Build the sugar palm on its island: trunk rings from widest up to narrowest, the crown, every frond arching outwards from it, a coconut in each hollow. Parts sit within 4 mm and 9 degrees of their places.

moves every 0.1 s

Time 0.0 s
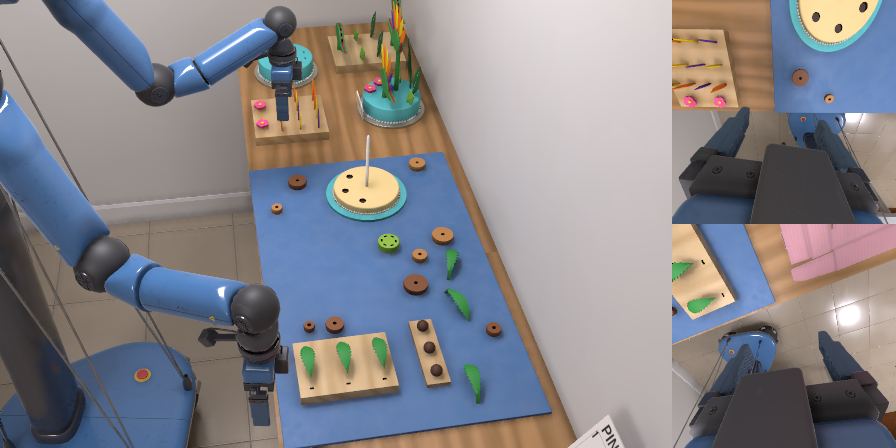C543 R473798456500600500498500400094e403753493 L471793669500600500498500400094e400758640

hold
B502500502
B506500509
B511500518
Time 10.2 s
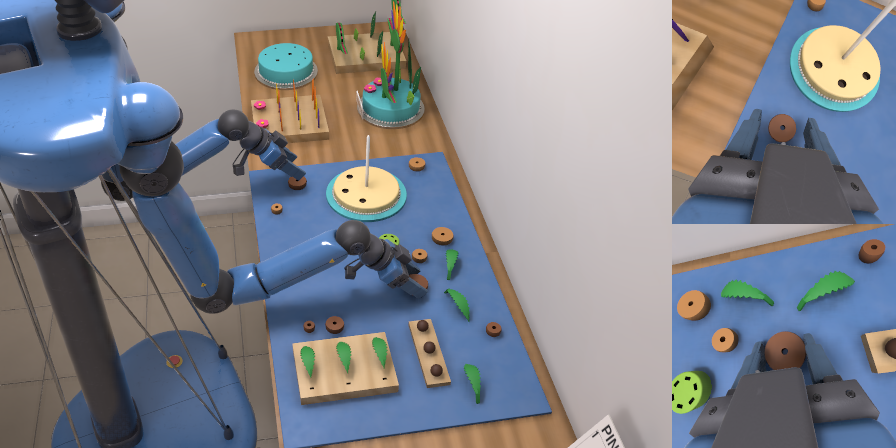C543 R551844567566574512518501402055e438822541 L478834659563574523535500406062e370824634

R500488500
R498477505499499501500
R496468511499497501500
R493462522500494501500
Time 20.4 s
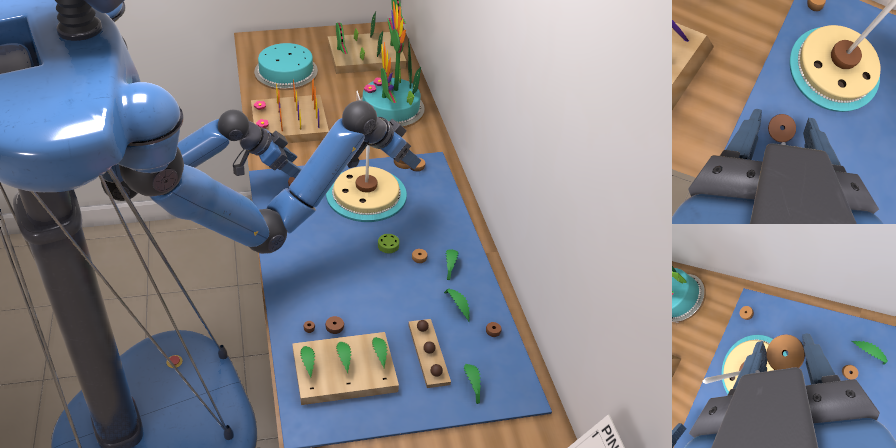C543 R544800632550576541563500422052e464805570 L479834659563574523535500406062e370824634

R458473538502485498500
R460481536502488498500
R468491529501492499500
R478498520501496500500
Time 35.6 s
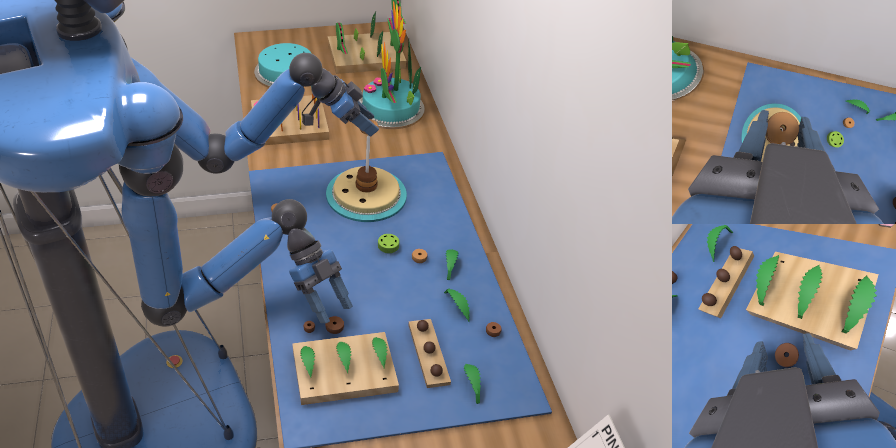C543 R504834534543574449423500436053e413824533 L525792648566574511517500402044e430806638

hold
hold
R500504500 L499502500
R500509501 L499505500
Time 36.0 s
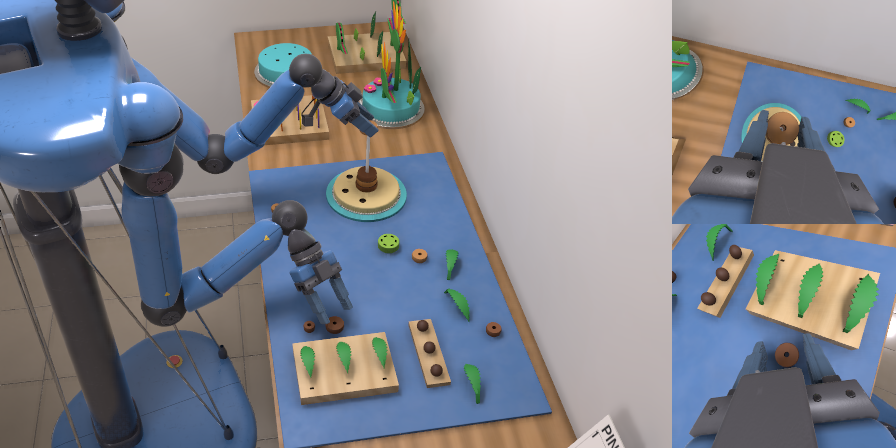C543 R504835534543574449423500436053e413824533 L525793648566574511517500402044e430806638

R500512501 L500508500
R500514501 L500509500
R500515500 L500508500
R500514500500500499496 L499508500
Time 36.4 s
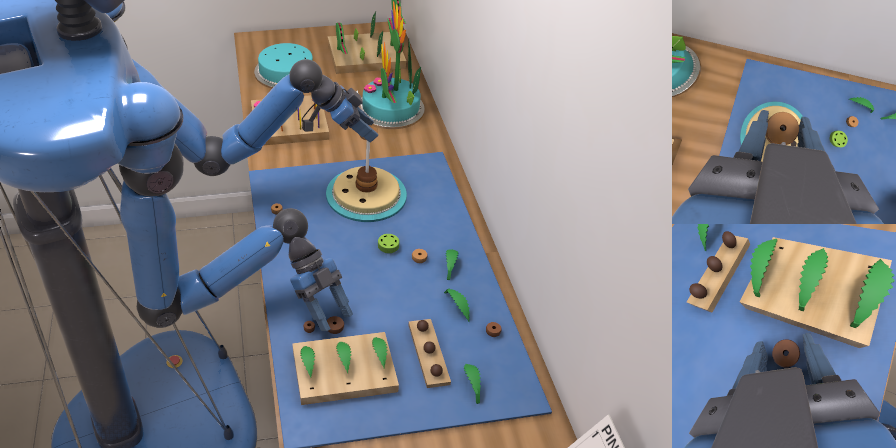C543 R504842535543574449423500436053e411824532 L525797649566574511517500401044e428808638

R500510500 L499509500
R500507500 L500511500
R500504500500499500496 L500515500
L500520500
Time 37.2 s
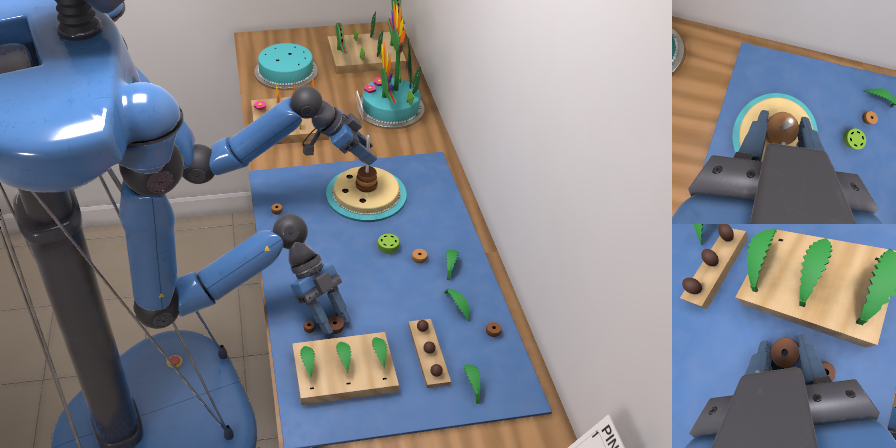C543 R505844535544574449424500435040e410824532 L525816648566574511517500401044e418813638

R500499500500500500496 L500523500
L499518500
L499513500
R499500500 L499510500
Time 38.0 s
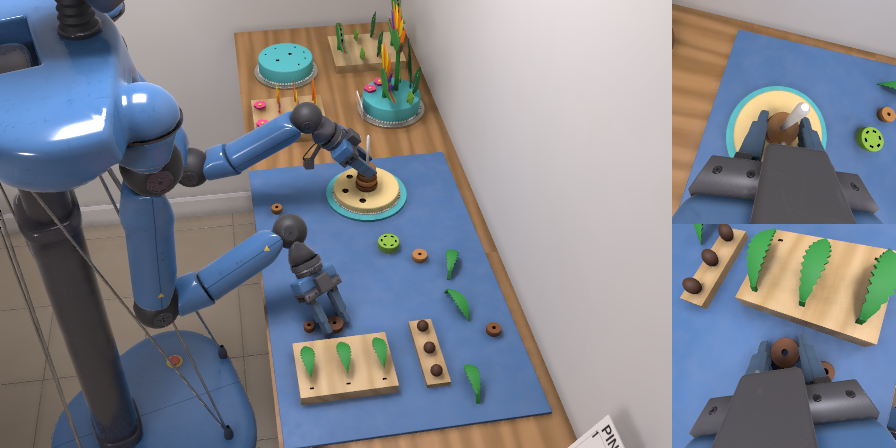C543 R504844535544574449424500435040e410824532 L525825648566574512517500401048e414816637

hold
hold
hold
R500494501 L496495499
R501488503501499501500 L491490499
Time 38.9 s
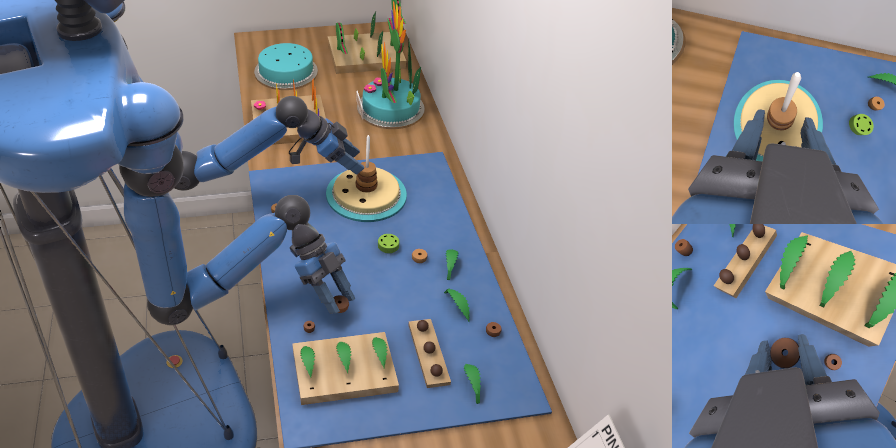C543 R508834545546578459435498424040e418824536 L515820646568572511514502401054e406819636

R519470554505474506500 L457518492506507494500
R518470555505473504500 L457525492507508493500
R517471556504472502500 L460526492506507494500
R516473557504472501500 L465522493504505496500
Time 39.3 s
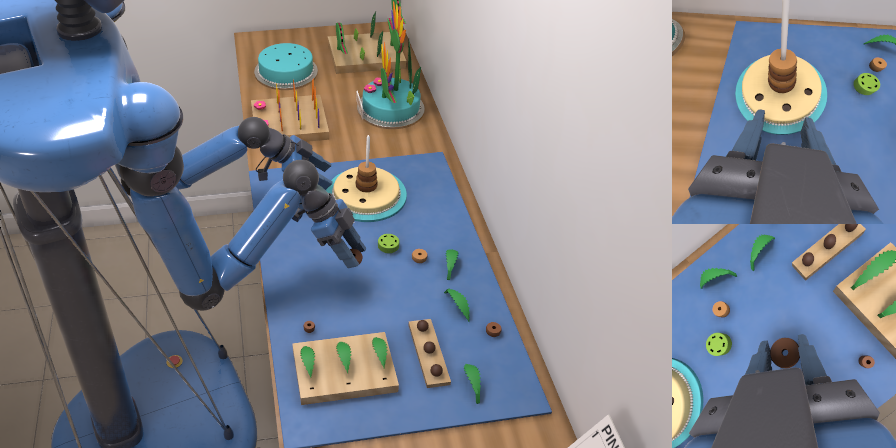C543 R515823566552583481466500406040e433823545 L499828643575565510505510401054e379824635

R514474558504472500500 L475515495502503498500
R513473559503472499500 L484509496501501499500
R511474560502473498500 L493504498
R508474560502473498500
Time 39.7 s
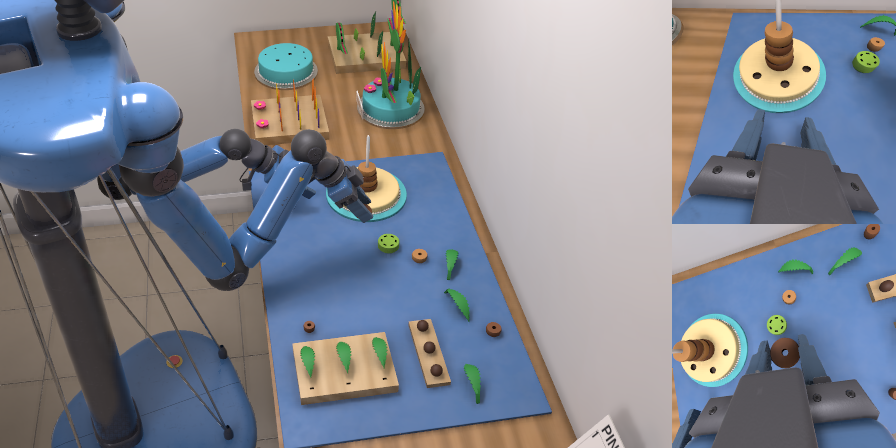C543 R522810595555583510513504401040e445818556 L489834641578562509502513401054e368824635

R505475560502473498500
R504475560502473497500
R503476561502474495500
R502478561503476495500
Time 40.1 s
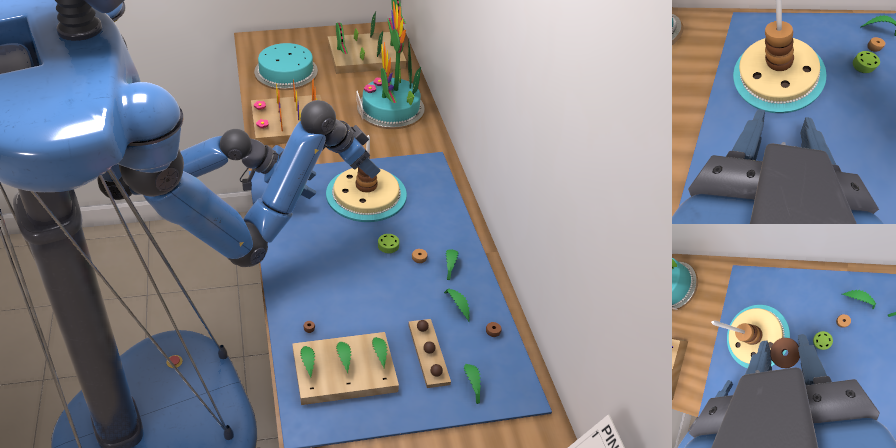C543 R523799622550580533551504414040e455812567 L489834641577563509502513401054e368824635

R501482560503477494500
R501486557502480493500
R501493545502486495500
R501498531502491497500
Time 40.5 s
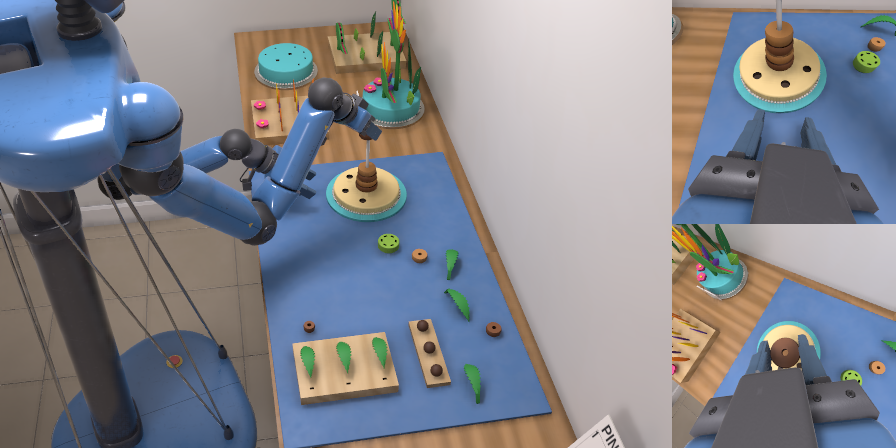C543 R524792646544575549574501433040e459805576 L489834641577563509502512401054e368824635

R501501516501496498500
R501501505500499499500
hold
hold
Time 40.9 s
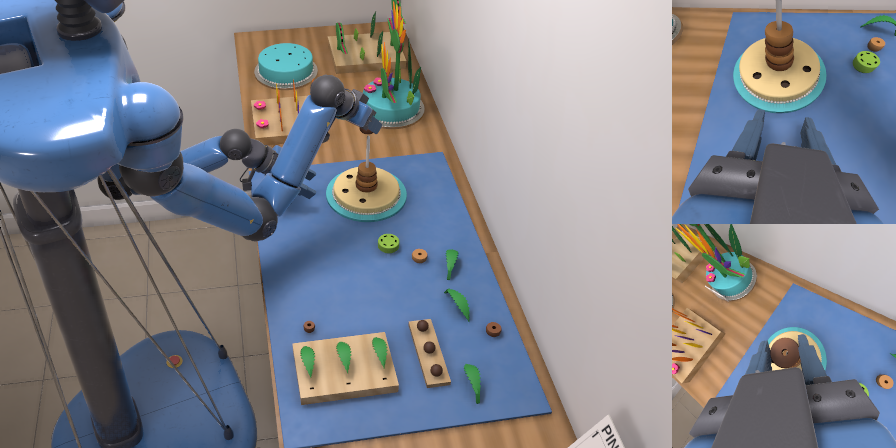C543 R524793650543574552577500436040e459804578 L489834641577563509502513401054e368824635

hold
R500503500
R501506500500500501500
R501508500
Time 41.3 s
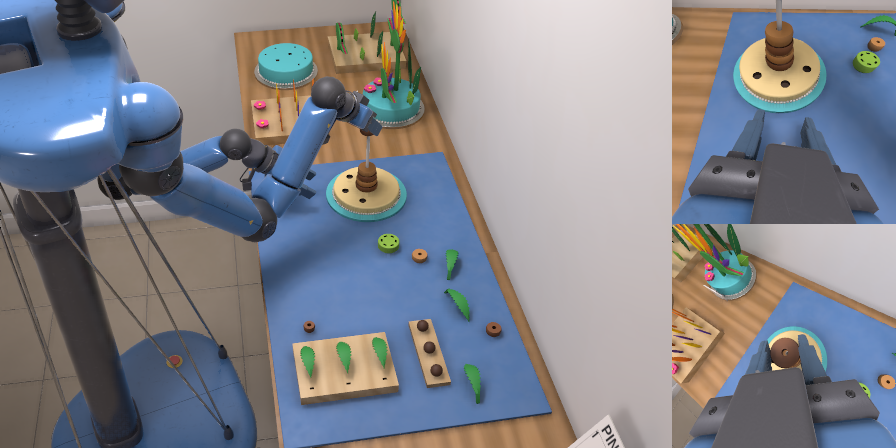C543 R524794650542574552577501436040e459805577 L489834641577563509502512401054e368824635

R501508500
R500508500
R500507499
R500508500
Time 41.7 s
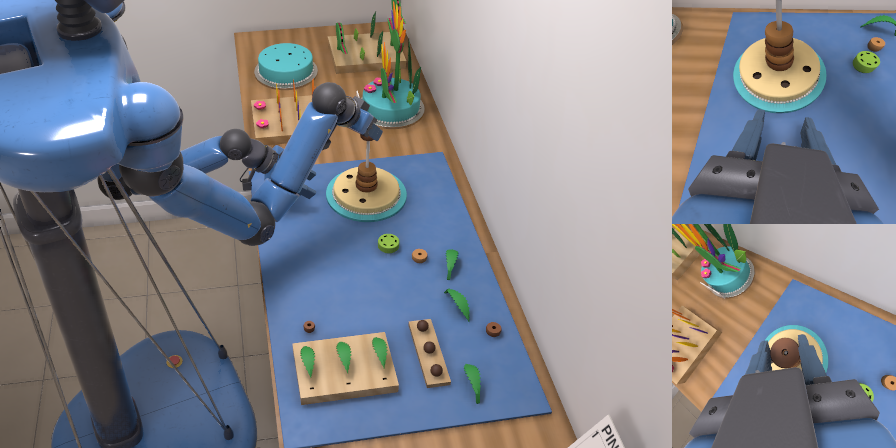C543 R525798650542574552577501436040e458806576 L489834641577563509502512401054e368824635

R500509500
R500513500
R500518500
R500522500
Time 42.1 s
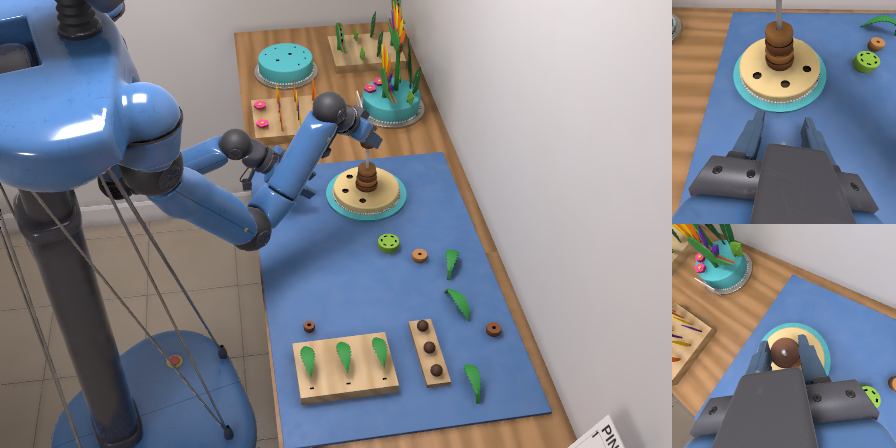C543 R525805650542574552577501436040e456808574 L489834641577563509502512401054e368824635

R500525499
R500525499
R499524500
R500520500
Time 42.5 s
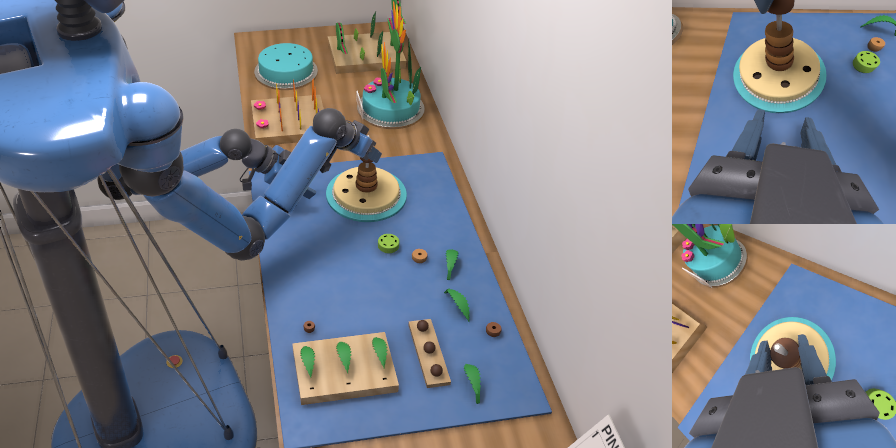C543 R525815650542574552577501436040e452811570 L489834641577563509502512401054e368824635

R500516500
R500511500
R499508500
R499505500
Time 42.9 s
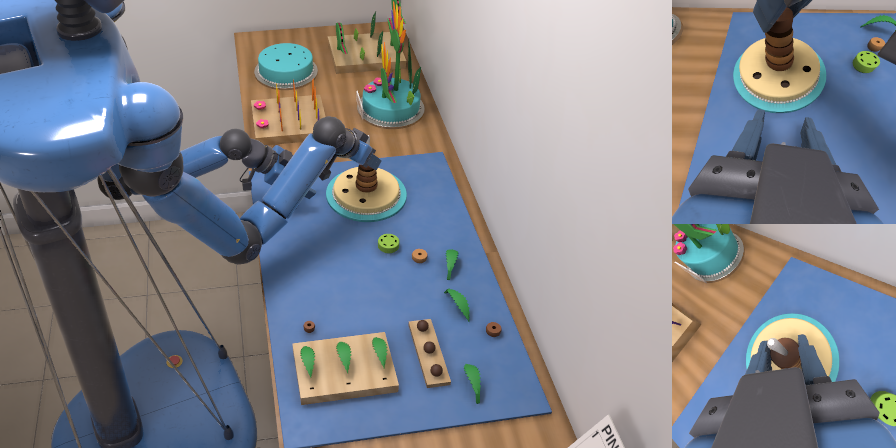C543 R524821650542574552577501436040e450813568 L489834641577563509502512401054e368824635

R500504500500500500510
R500502500500500500509
R500500499
hold
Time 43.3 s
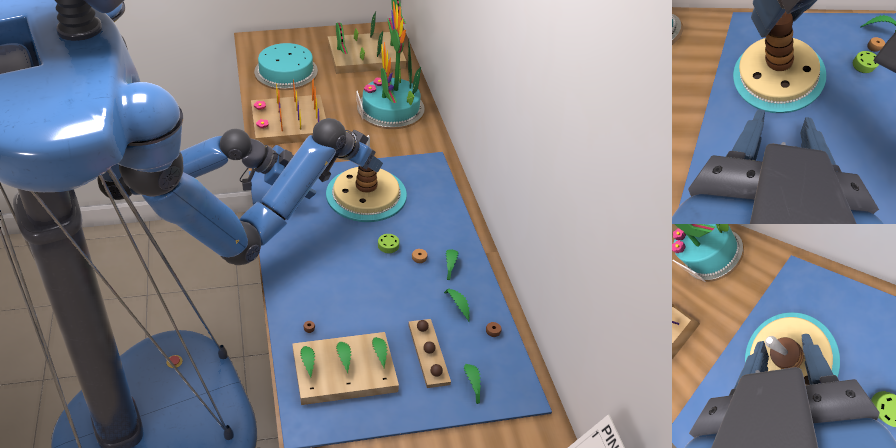C543 R525821650543574552577501436049e450813568 L489834641577563509502512401054e368824635

hold
hold
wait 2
R497494497 L502500498500500500496
R495489493 L505500495
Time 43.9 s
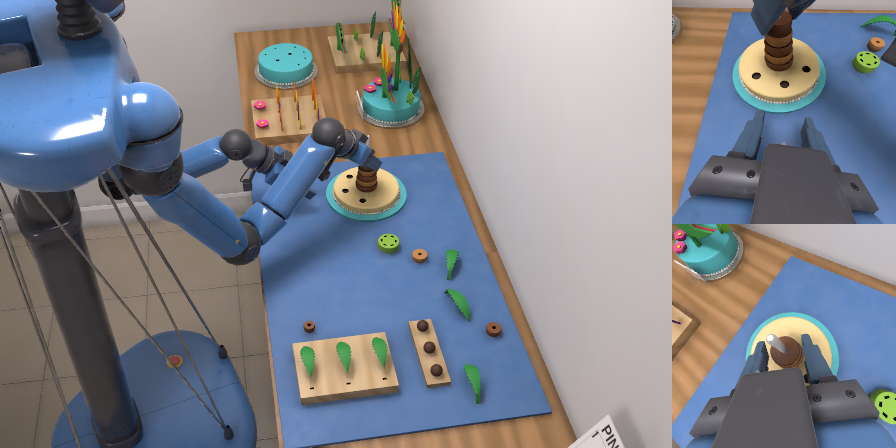C543 R524820649543574552577501436049e450813568 L489834641577563509502512401054e368824635

R493485486500501500500 L511499491500501501500
R493483478500502501496 L517499487500503501500
R498486464499505502500 L522500483500505503500
R504491450498508502500 L527500479500507504500
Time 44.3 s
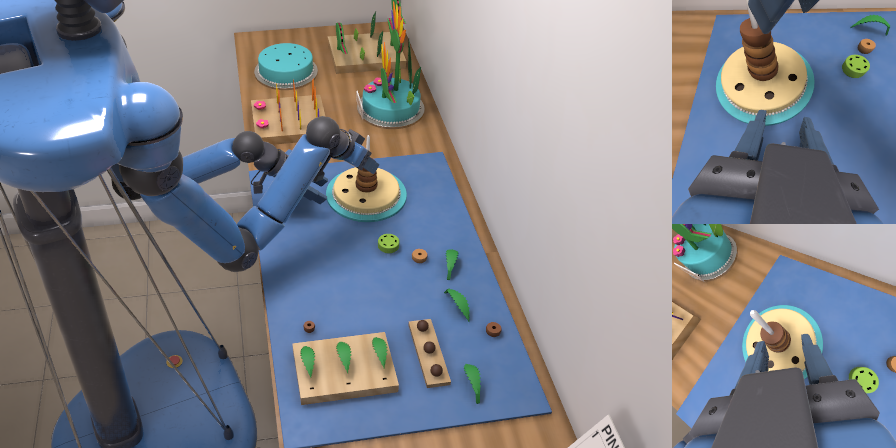C543 R522814639544575549574501433049e449815564 L496834636576564506497512401050e377824635

R511498444498510503500 L529500476500508504500
R517504443498512503500 L530500475500509504500
R522507444498514503500 L531500475499511505500
R525509446497515503500 L530500475499511505500
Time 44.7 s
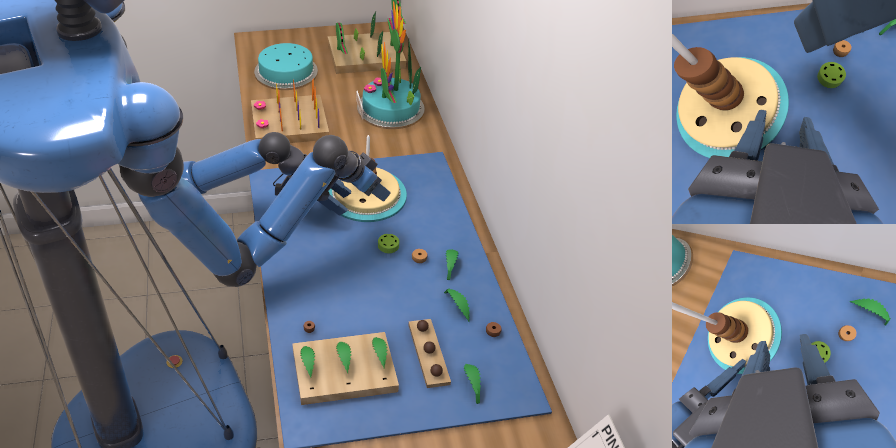C543 R530815612549579538559502419045e448818556 L511834624571570494481511403050e393823633

R528511448497516502500 L530500475499512504500
R530512449498516501500 L530500475498512504500
R532512450499517501500 L530499475498512504500
R534512452498517500500 L530499475499512503500
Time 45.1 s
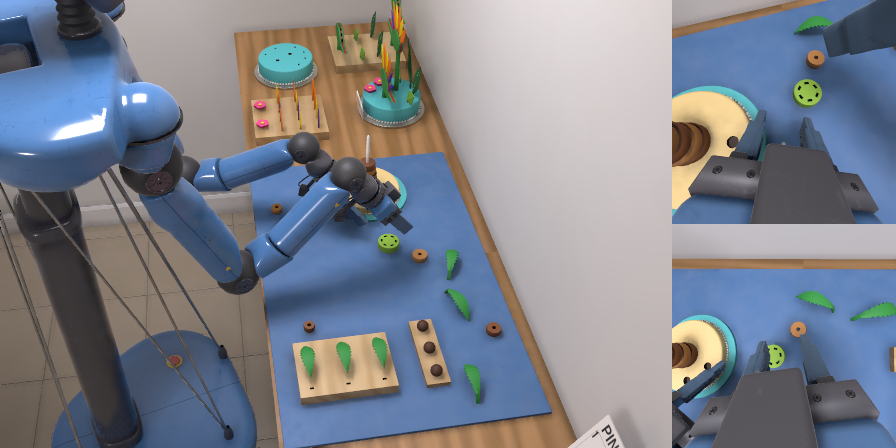C543 R544820590555581523537501407045e450818550 L525834612564574480463507408050e409818632

R536512453498517499500 L530499475498513503500
R537512454499517498500 L530499475497512502500
R537511455500516498500 L530499475498511501500
R538511456499516497500 L529499475498511501500
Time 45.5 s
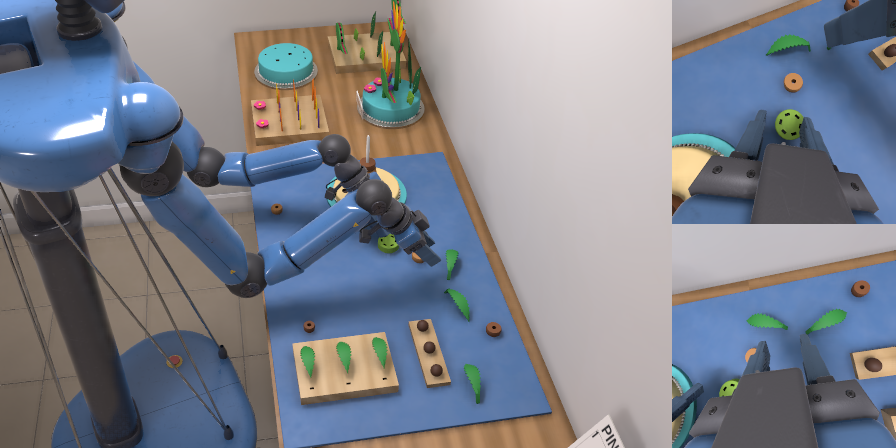C543 R560826569560580508513500401045e456816547 L538834601557575467446503416050e425809630

R539511457499515497500 L530499475498510501500
R539510458500514496500 L529499477498509501500
R539509457500513496500 L526499480498507500500
R539509457500512496500 L522499483498504500500
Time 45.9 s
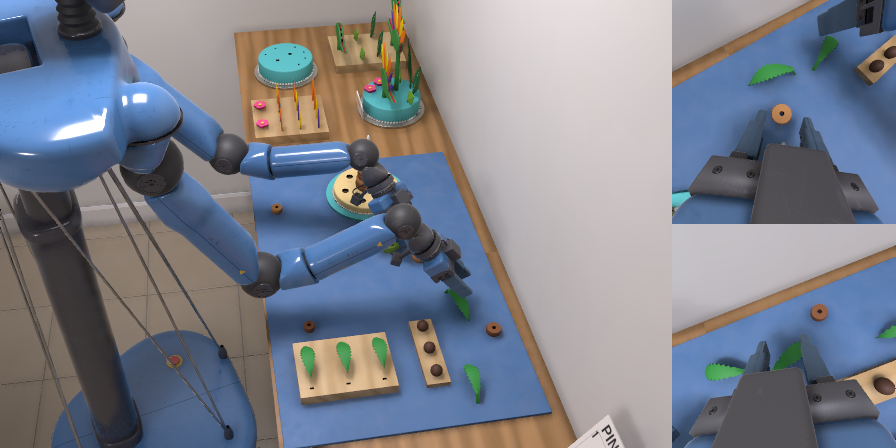C543 R578831550564577494492499400045e464813543 L550834592552574458436500423050e440797627

R537508458500510496500 L516499488499502500500
R533506461500508497500 L510499492
R524504470500504498500 L505499496
R515502480 L503499498
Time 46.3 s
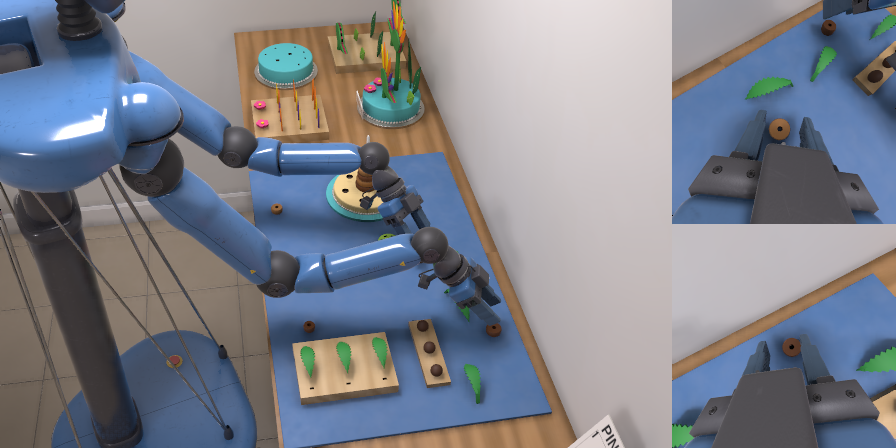C543 R589834536565575488483500401045e473807539 L555834588551574457435500424050e445791625

R507500490500500499500
R503499496
hold
hold
hold
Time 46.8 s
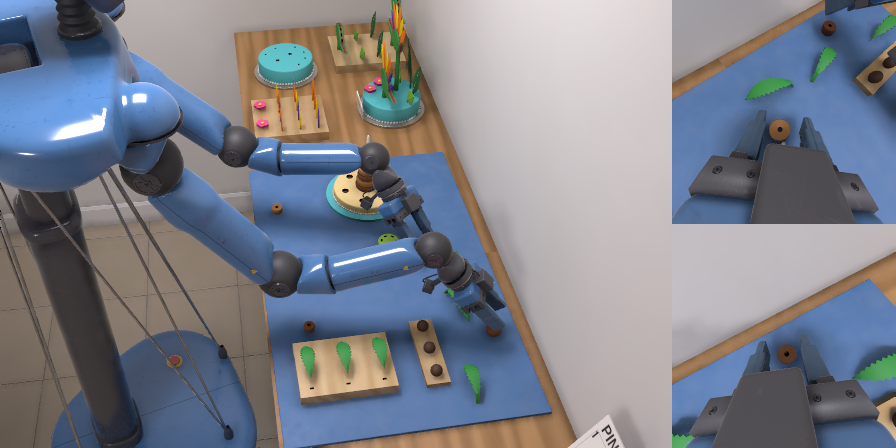C543 R592834533566574488483500401045e474806538 L555834588551574457436500424050e446790625

L500504500
L500509501
L500513501
L500515501501499500500
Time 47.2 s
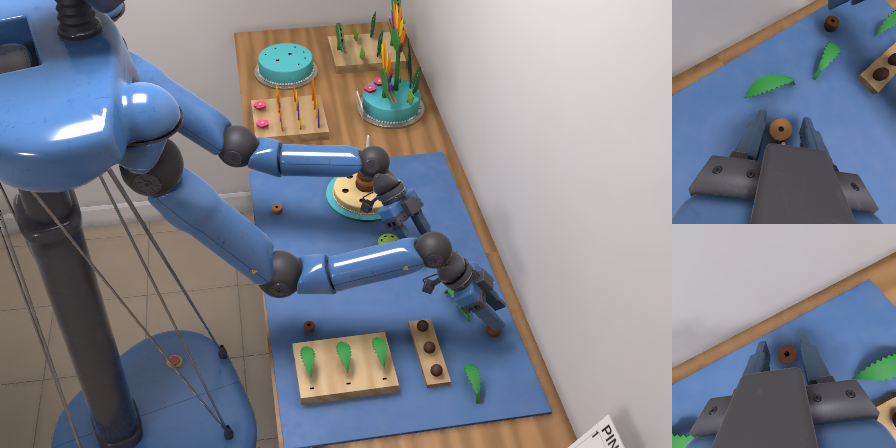C543 R592834533566574488483500401045e474806538 L555837589551574457435500424050e446790625

L500515500
L499513500500500500496
L499510500
L500507500
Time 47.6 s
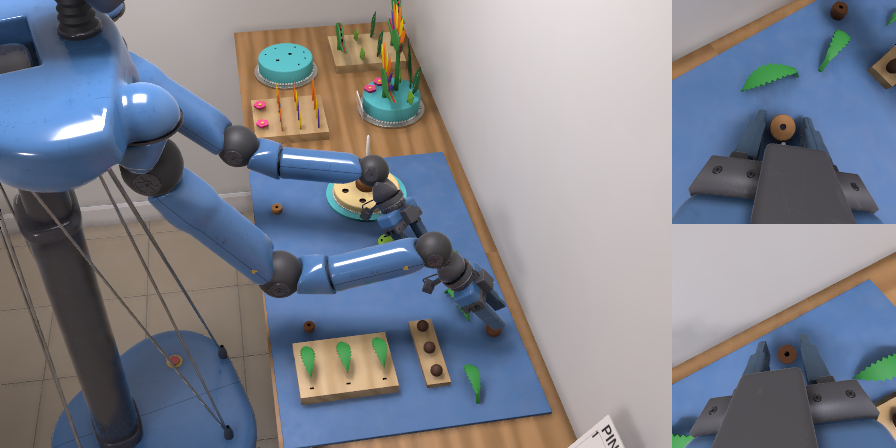C543 R592834533566574488483500401045e474806538 L555843589551575457436500423050e446790625

hold
L500501500500500500496
hold
L500500500500500500496
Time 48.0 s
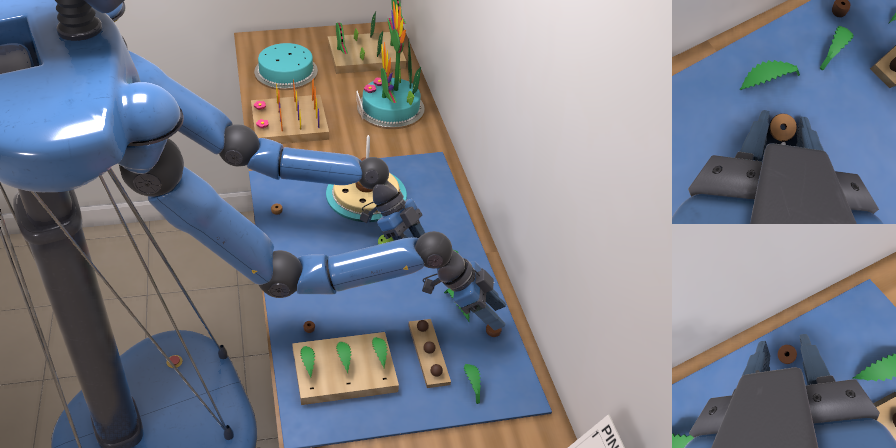C543 R592834533566574488483500401045e474806538 L555845589551575457436500423042e446789625

L500499500
L500499500500500500496
hold
L500500500500500500496
hold
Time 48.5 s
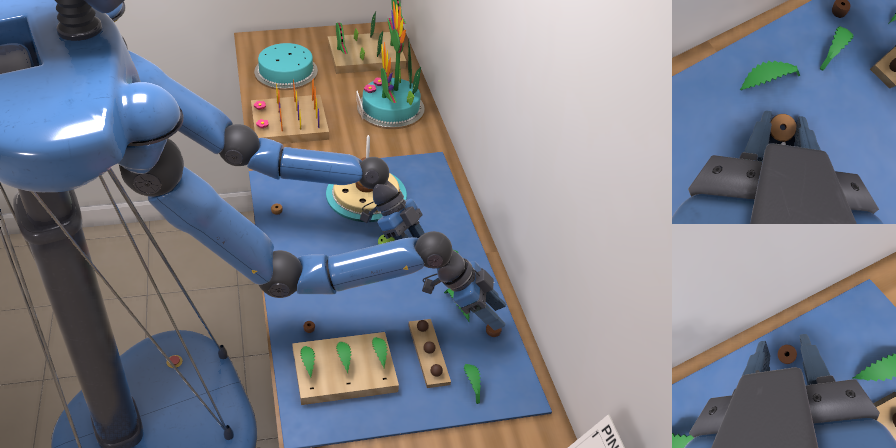C543 R592834533566574488483500401045e474806538 L555844589551575457436500423035e447789625

L499499500
L499494500
L499486501
L498476504500497500500
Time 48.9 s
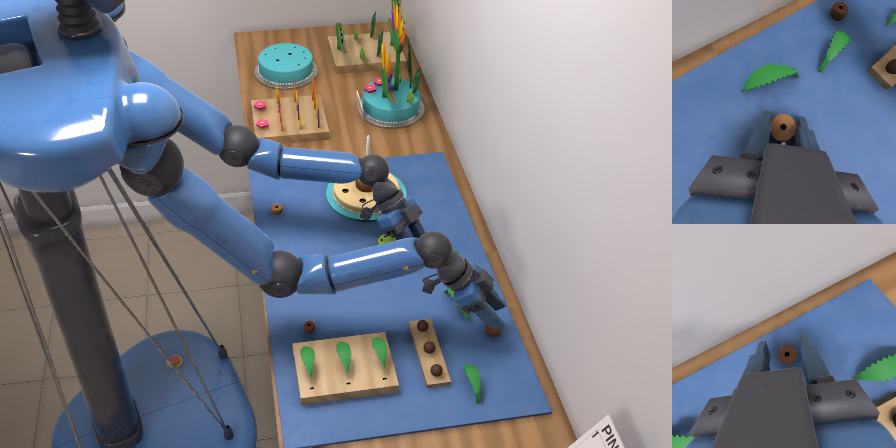C543 R592834533566574488483500401045e474806538 L555842589551575457436500423035e446790625

L496468509501494501500
L491461517501490503500
L487456526501486503500
L484458532502483503500
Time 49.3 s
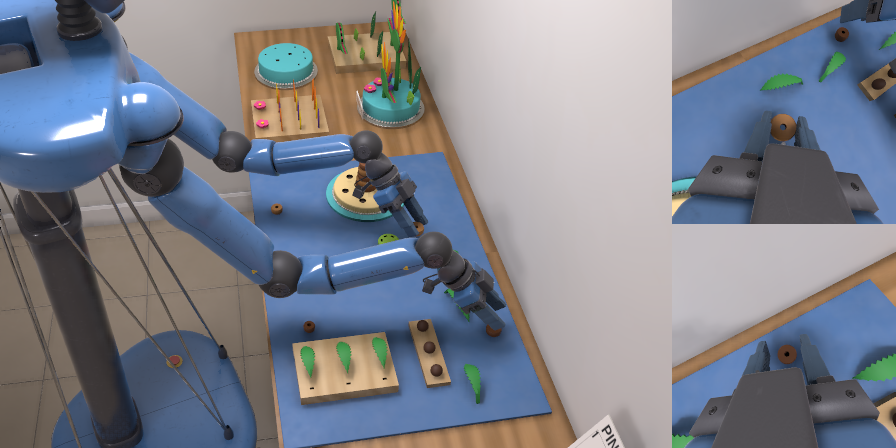C543 R592834533566574488483500401045e474806538 L551825596555576466448499415035e441796626

L483460536502481503500
L482462539501480502500
L480464542501479501500
L479467543501479500500
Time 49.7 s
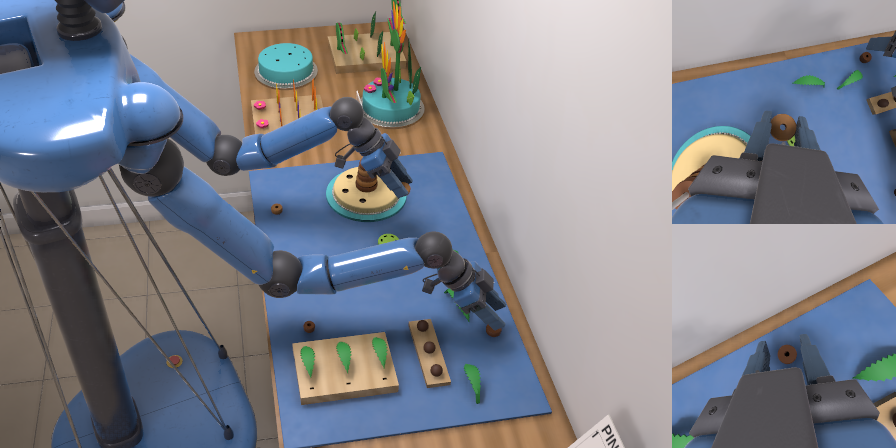C543 R592834533566574488483500401045e474806538 L543808613560578485475500403035e437800629

L479469544500479499500
L478471546500480498500
L477473547500482497500
L477479546500484497500
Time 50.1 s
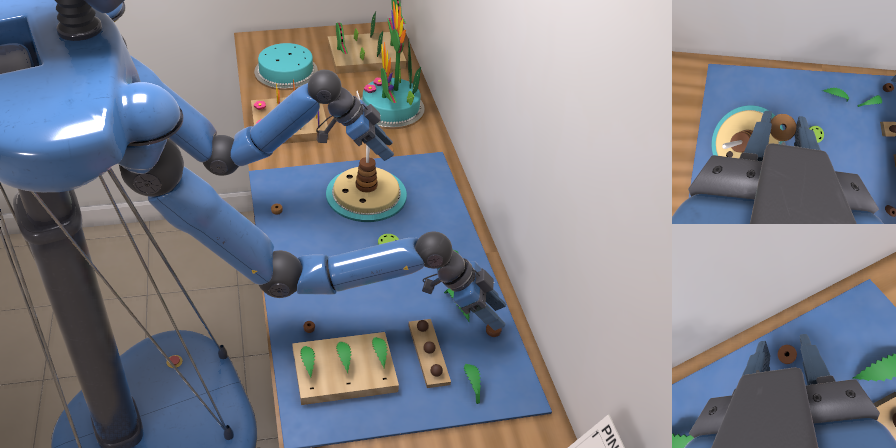C543 R592834533566574488483500401045e474806538 L533795632565576503505500400035e434802633

L478486544500487497500
L482495535501492498500
L488500523
L494502512
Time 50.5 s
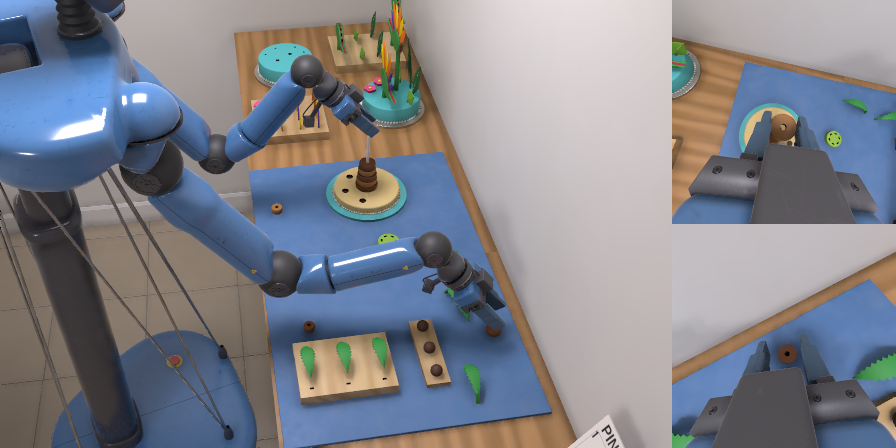C543 R592834533566574488483500401045e474806538 L525792647566574512517500401035e430806638

L498501505
hold
hold
hold
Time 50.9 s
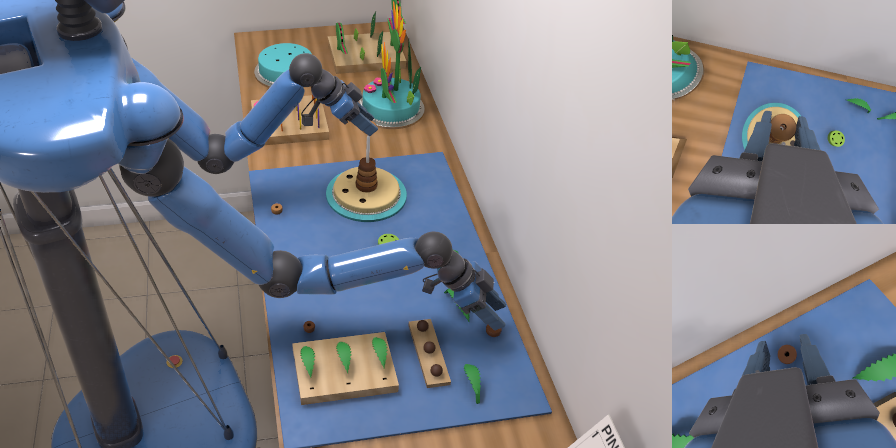C543 R592834533566574488483500401045e474806538 L525793648566574512517500401035e430806638

R500504500 L499502500
R500509500 L499505501499500501500
R499513500 L499508501
R499515500 L499509500
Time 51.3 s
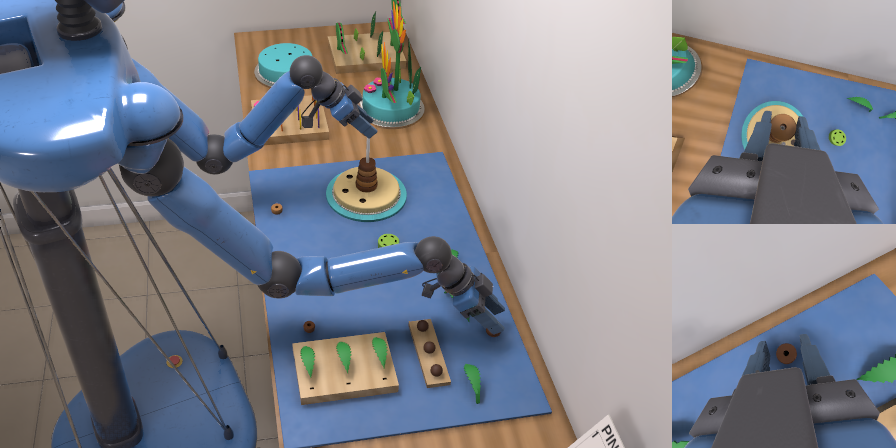C543 R592838533566574488483500401045e474806538 L525795649565575511517499401035e429806638

R500516500 L499508500
R500514500501500500496 L500507500
R500511500 L500508500
R500507500500500500500 L499511500
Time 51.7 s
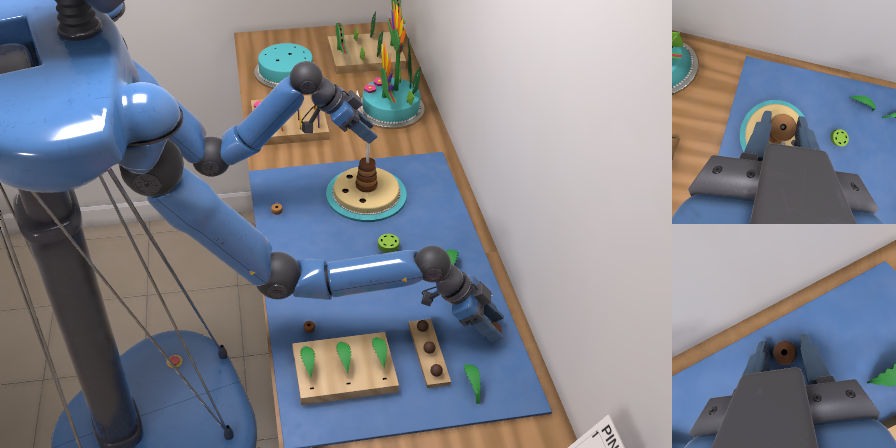C543 R592844533566574489483501402045e473807538 L525799648566575511517499401035e427808638

R499503500 L499516501
L499519501
R499499501500500500496 L499523501
L498525501
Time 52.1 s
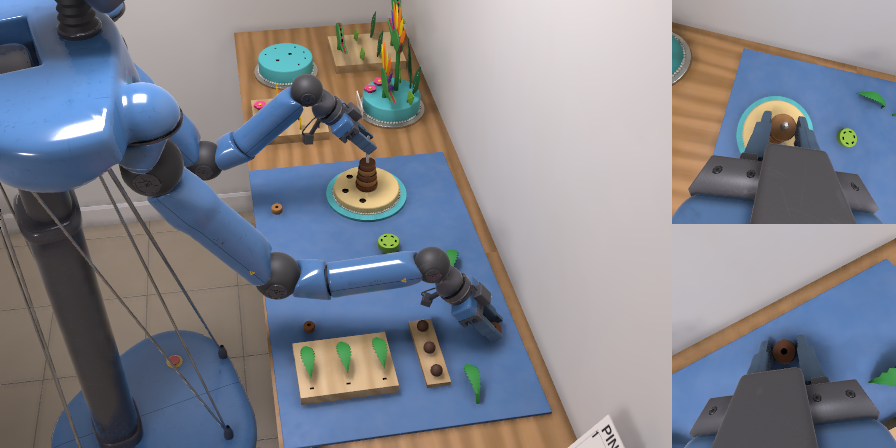C543 R592845533566574489483501402037e473807538 L525808648565575511517499401035e423811638

R500500500500500500496 L499522501
L499518501
R500499500500500500496 L498513501
L498510501
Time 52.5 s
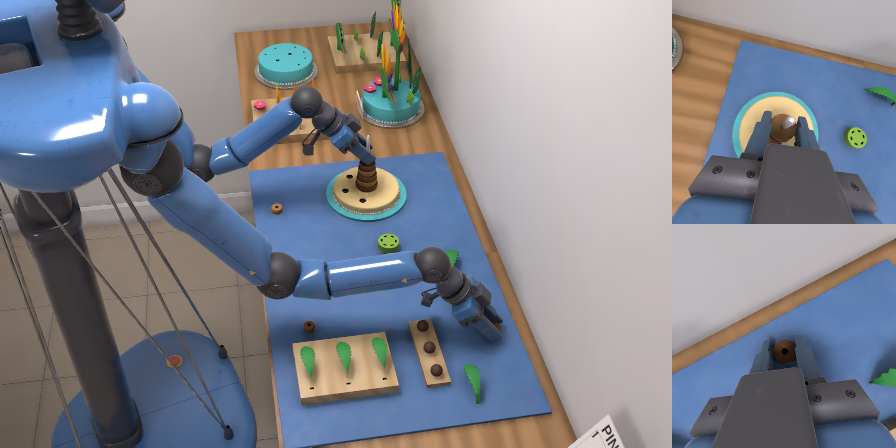C543 R592845533566574489483501402032e473807538 L525815648566575511517499401035e418813638

L499507501
L499504501500499500510
hold
hold
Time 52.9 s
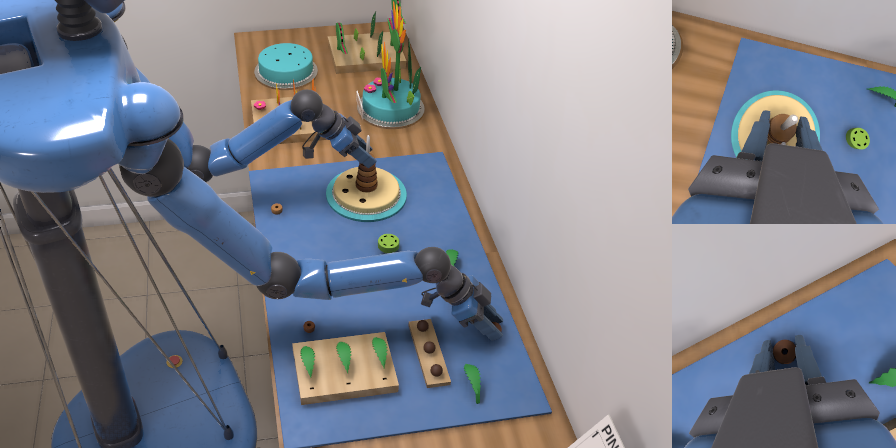C543 R592845533566574489483501401032e473807538 L525817649566575511518499402045e417814638

hold
L499500500
hold
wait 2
R499493500 L496494499
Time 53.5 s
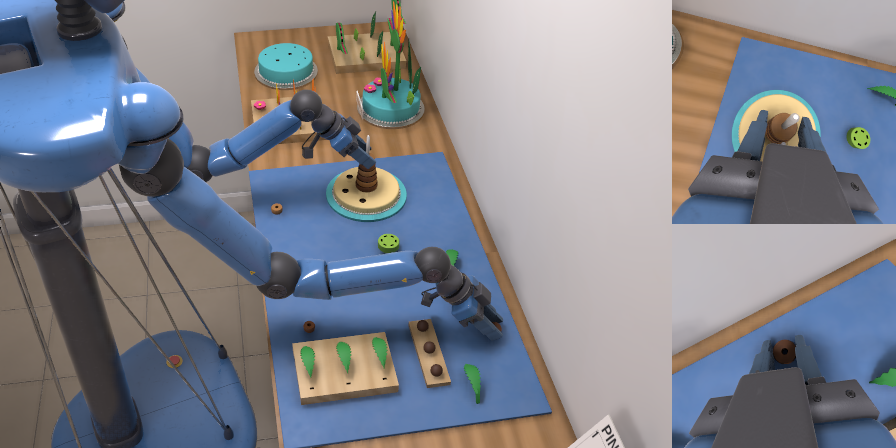C543 R592845533566574489483501401032e473807538 L524817649566575511518499402045e417814638

R499485502 L491488498
R495476508500499501500 L483482497
R490469517499496501500 L474481495500499500496
R483466529499493502500 L461490491500497500500
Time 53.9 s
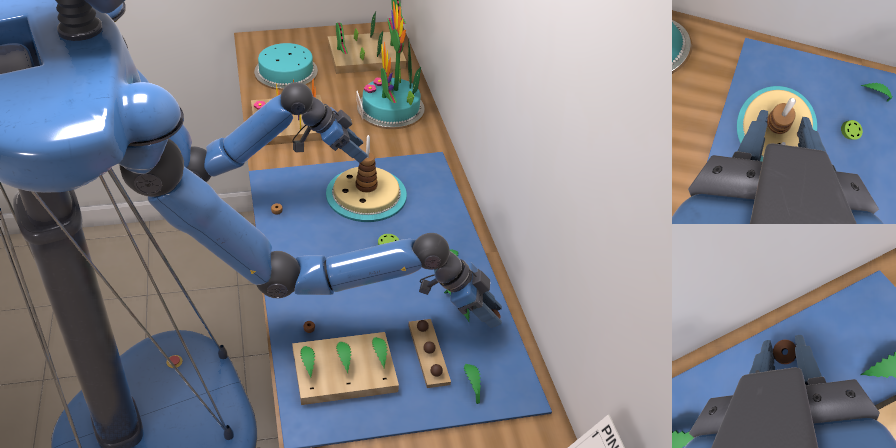C543 R590835537565575490485500401032e473807539 L517811647566575512518499402045e415815637

R477466539500491503500 L450503487500496500500
R474469545500489504500 L447517485500495500500
R473473547500487504500 L449526484500494500500
R473475548500486503500 L451532484500494500500
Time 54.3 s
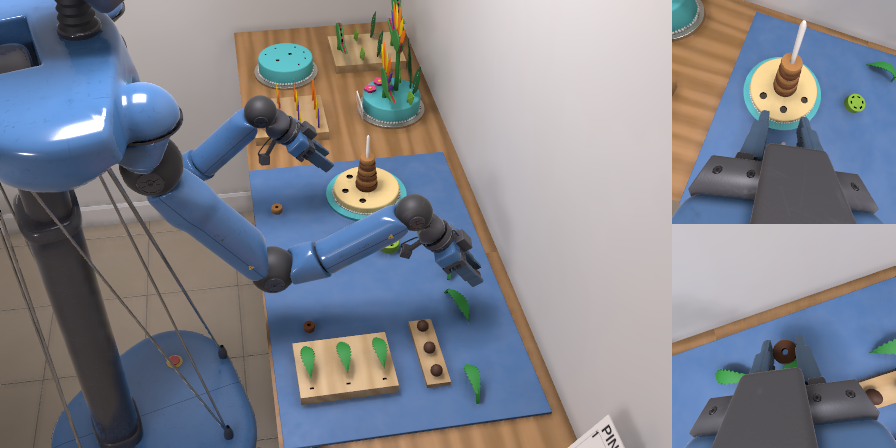C543 R579821555563578500501499400032e470809544 L495816641565574517526499403041e395822634

R472477550500486503500 L451534485500494501500
R472478551500485503500 L452532485501495501500
R472479551500484502500 L455528486500496500500
R471480551500483501500 L464521489500497500500
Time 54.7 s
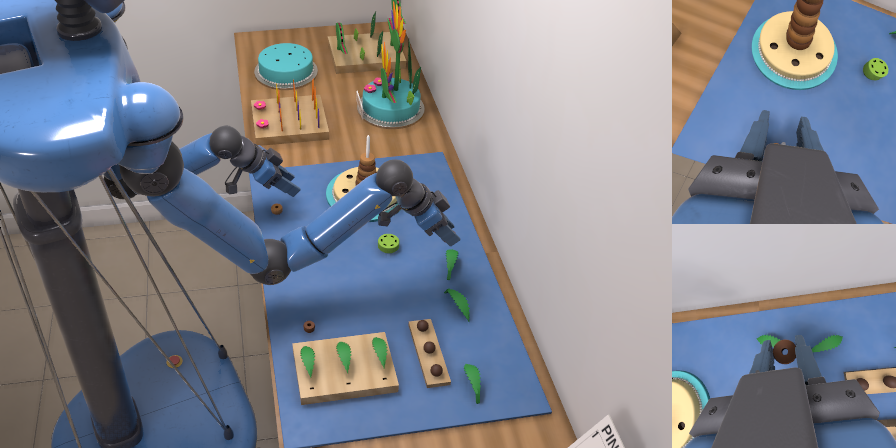C543 R566812577559580513524499403032e468809551 L475830634563574522533500406041e369824636

R471480551501483501500 L475513493
R472481551501483501500 L487506496500500500500
R472482551501484500500 L495503498
R472483551502484499500 L499501499
